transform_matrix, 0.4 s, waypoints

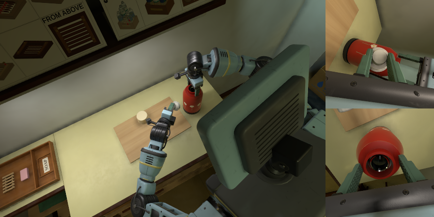R 579 -159 1008, -1 0 -100, 96 -27 -1, 75. L 582 -4 974, 51 -76 -39, 13 -38 92, 30. Base. Camera 177 263 1853, 43 -23 -87, -62 -78 -10
right matrix: 0.272 0.962 -0.010 0.579 0.962 -0.272 0.002 -0.159 -0.001 -0.010 -1.000 1.008; gripper: 0.075
left matrix: 0.848 0.129 0.515 0.582 0.522 -0.379 -0.764 -0.004 0.096 0.916 -0.389 0.974; gripper: 0.030
base: 0.000 0.000 0.000

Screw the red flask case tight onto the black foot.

right matrix: -0.556 0.831 -0.008 0.578 0.831 0.556 0.004 -0.160 0.008 -0.004 -1.000 1.008
left matrix: 0.849 0.316 0.423 0.555 0.492 -0.182 -0.851 -0.014 -0.192 0.931 -0.310 0.994; gripper: 0.000
